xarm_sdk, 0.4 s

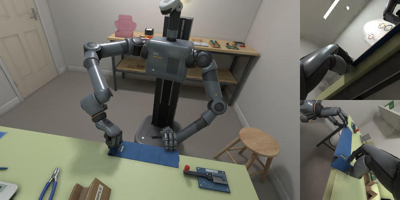R 661 -76 26, 33 11 -94, 4 99 13, 5, tips 15 31 123, 25 62 125, 6 44 68, -13 41 60. L 558 162 0, 95 30 0, -1 2 -100, 1, tips 17 -40 124, 24 -58 125, 6 -57 125, -13 -57 121. Base. Camera 1011 192 606, -77 -24 -59, -34 94 6
right.set_servo_cartesian([660.7, -76.2, 25.8, 172.2, 18.9, 175.0])
right.set_gripper_position(43)
right.move_thumb(15.4, 31.4, 123.3)
right.move_index(24.8, 61.7, 125.0)
right.move_middle(5.6, 43.8, 67.7)
right.move_ring(-13.3, 41.3, 59.8)
left.set_servo_cartesian([558.1, 161.6, -0.4, -90.2, 1.5, -72.4])
left.set_gripper_position(6)
left.move_thumb(17.0, -40.3, 123.9)
left.move_index(24.4, -57.5, 124.9)
left.move_middle(5.6, -57.4, 124.9)
left.move_ring(-13.4, -56.8, 121.1)
base.move(0.0, 0.0, 0.0)

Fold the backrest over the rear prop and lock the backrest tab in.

right.set_servo_cartesian([660.7, -76.5, 20.6, 172.5, 18.7, 175.3])
right.set_gripper_position(0)
right.move_thumb(16.9, 38.7, 122.3)
right.move_index(23.8, 54.9, 123.0)
right.move_middle(5.6, 43.8, 67.8)
right.move_ring(-13.2, 41.3, 59.7)
left.set_servo_cartesian([560.2, 159.5, 20.0, -88.5, 17.0, -72.5])
left.set_gripper_position(0)
left.move_thumb(19.9, -64.8, 111.5)
left.move_index(23.3, -39.8, 118.6)
left.move_middle(5.6, -47.4, 121.7)
left.move_ring(-13.3, -51.2, 119.9)
base.move(0.1, 0.0, 0.0)
